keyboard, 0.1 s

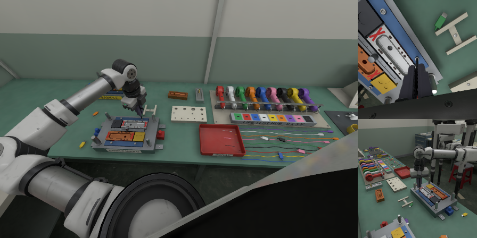R -189 479 415, 0 100 0, 39 0 92, 4. Base. Head -22 52. Camera 585, 0 79 62, 100 0 0

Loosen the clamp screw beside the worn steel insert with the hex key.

> r1 q11 x4
